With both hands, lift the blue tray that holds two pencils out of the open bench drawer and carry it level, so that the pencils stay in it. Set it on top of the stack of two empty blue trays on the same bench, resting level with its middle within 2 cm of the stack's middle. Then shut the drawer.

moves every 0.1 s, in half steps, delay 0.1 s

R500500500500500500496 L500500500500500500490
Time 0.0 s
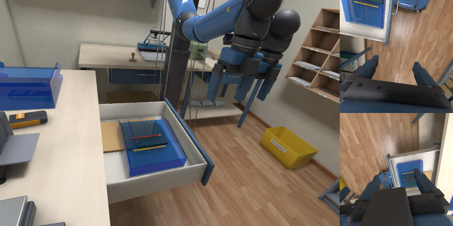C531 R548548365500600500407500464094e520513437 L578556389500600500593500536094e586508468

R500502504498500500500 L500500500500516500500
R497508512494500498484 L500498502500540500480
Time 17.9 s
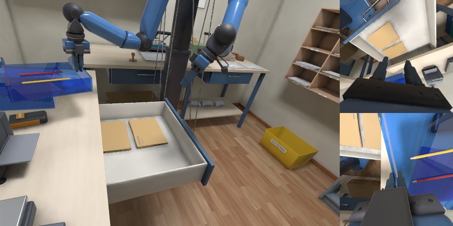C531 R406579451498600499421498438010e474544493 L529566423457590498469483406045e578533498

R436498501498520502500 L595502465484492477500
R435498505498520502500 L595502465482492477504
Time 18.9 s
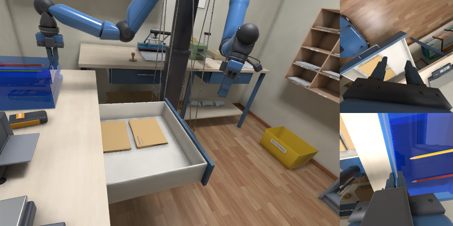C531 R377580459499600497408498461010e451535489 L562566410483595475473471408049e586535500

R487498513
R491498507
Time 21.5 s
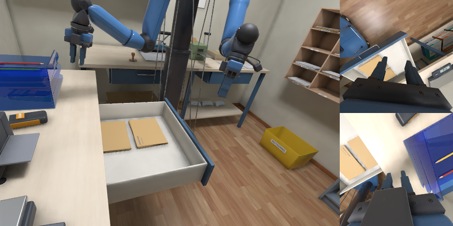C531 R411570448486599490401486495026e477545495 L562566410483595475473471408049e586535500

R604524477499526492484
R604526479499526490500
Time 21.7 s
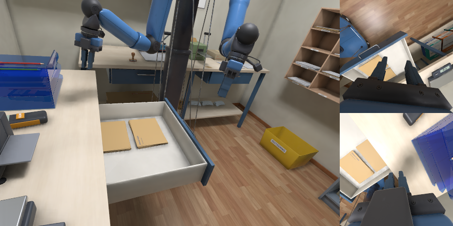C531 R423573445488599491401488505010e484547498 L562566411483595475473471408049e586535500

R604526481501526488500
R603528487503526490500
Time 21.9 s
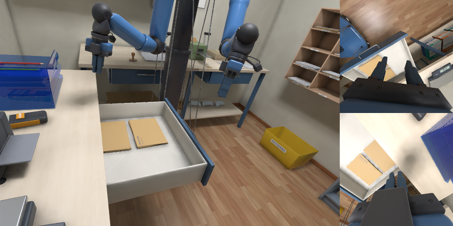C531 R434576443490599492401492515010e489547501 L562566410483595475473471408049e586535500

R603530491503526490490
R605532493503526490500
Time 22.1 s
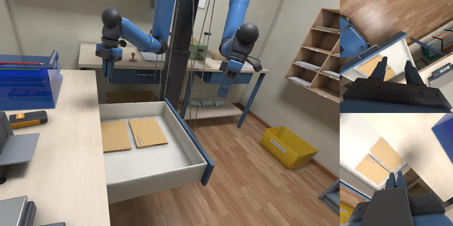C531 R443578442492599493403494522010e493548505 L562566410483595475473471408049e586535500

R604534497505526492500
R602534501504526494500
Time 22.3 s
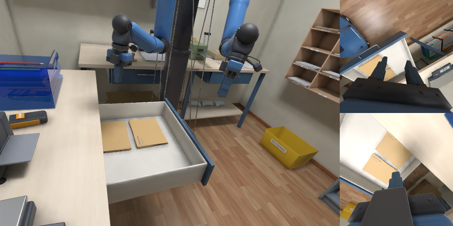C531 R457582441495600496406497535000e496547510 L562566410483595475473471408049e586535500

R602536505502526496500
R601538511500528496500
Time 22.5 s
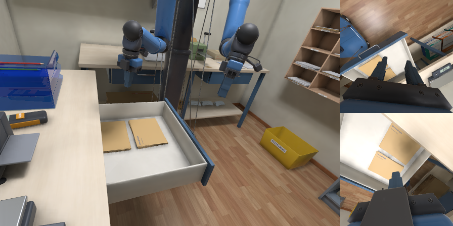C531 R466585441495600498409497541000e497547514 L562566410483595475473471408049e586535500

R599538515498528496500
R599540521498528498500
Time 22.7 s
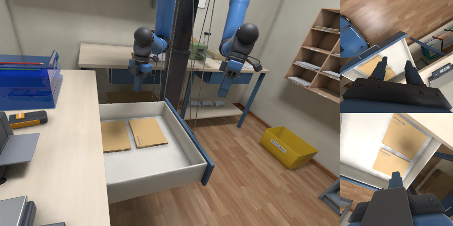C531 R480590443496600499415497553000e497546520 L562566410483595475473471408049e586535500

R596540527498528498500
R594540531498528498500
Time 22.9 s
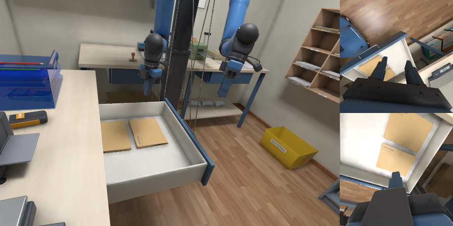C531 R491594445496600498422498562000e495546525 L562566411483595475473471408049e586535500

R594540537500528498500
R591540545500528496500
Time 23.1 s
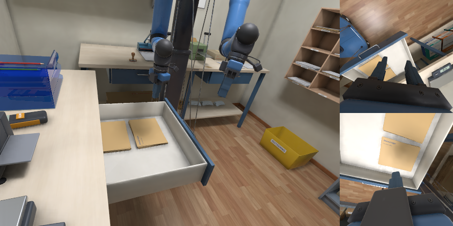C531 R501599449495600498429498570000e491545528 L562566411483595475473471408049e586535500

R587540548498526496500
R584540554498526498500
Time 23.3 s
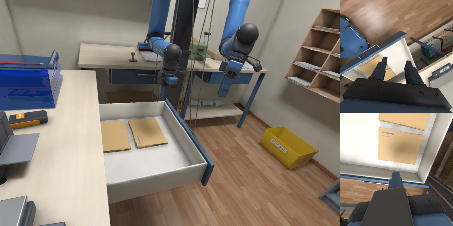C531 R511603454496600498437499577000e486544530 L562566410483595475473471408049e586535500

R582540560500528498500
R577538566500528496500
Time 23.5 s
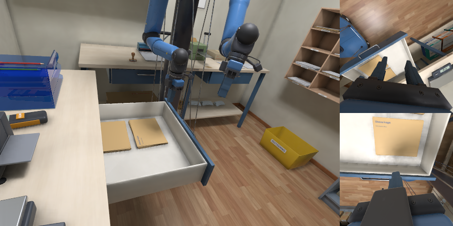C531 R520607460496600498445499583000e480543529 L562566411483595475473471408049e586535500

R571538569500526496500
R560544562500522498500
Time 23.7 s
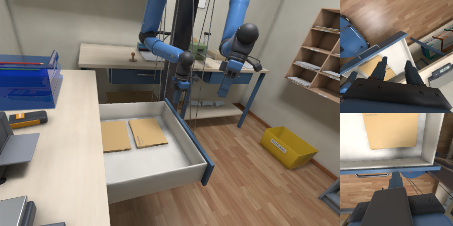C531 R528611468496600498454500589000e476543526 L562566411483595475473471408049e586535500

R549554550500516498500
R534568532502510498500
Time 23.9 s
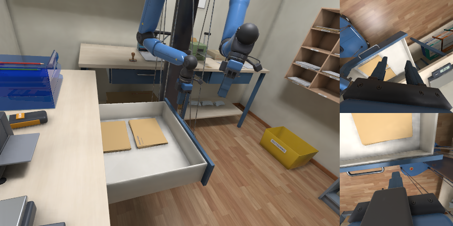C531 R534616474496600498461500592000e473544522 L562566411483595475473471408049e586535500

R519580515502506498500
R510584507
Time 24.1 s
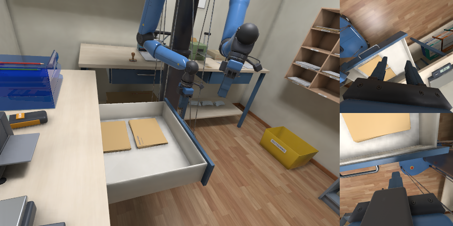C531 R537624477496600499464500593000e473544519 L562566411483595475473471408049e586535500

R506576504
R504556502
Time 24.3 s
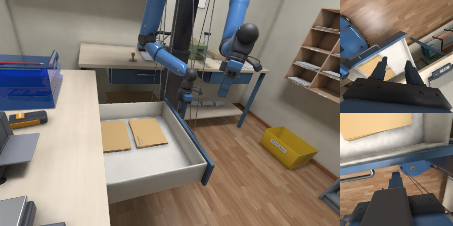C531 R538632477496600499465500594000e476545517 L562566410483595475473471408049e586535500

R502536500
R500516500
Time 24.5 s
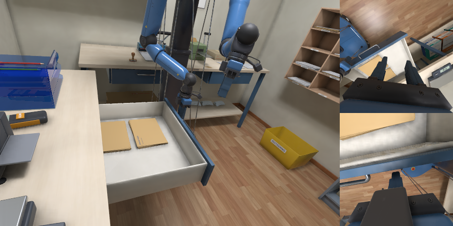C531 R538639478496600499465500593000e478546515 L562566410483595475473471408049e586535500

R500504500
hold
